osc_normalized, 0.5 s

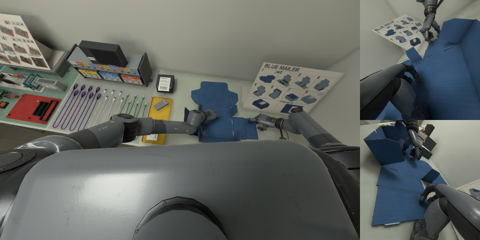R 340 -513 802, 6 8 -99, 68 73 10, 29, tips 18 15 108, 27 77 109, 6 44 75, -13 40 67. L 386 -219 808, 6 -14 -99, -45 88 -15, 31, tips 17 -13 108, 27 -77 109, 6 -44 75, -13 -40 66. Base. Head -3 69. Camera 103 -1 1568, 36 -2 -93, -5 -100 0

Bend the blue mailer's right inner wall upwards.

[0.012, 0.089, 0.000, 0.000, 0.000, 0.000, 0.39, 0.000, 0.000, 0.000, 0.000, 0.000, 0.000, 0.000, 0.000, 0.000, 0.000, 0.000, 0.000, 0.000, 0.000, 0.000, 0.000, 0.000, 0.000, 0.22, 0.000, 0.000, 0.000, 0.000, 0.000, 0.000, 0.000, 0.000, 0.000, 0.000, 0.000, 0.000, 0.000, 0.000, -0.001, 0.000, 0.000]
